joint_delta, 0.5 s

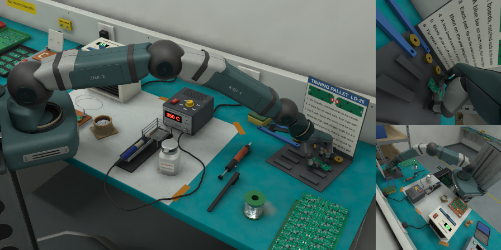R joints 18 73 50 12 -35, 807 -255 9, 9 -39 -91, 99 16 3, 10, tips 17 29 107, 18 64 108, 7 45 63. Torso joints 574. Base. Camera 73 -1073 917, 28 75 -60, 94 -35 0

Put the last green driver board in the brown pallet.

R502506475556607490t500505498i501494498m500500500
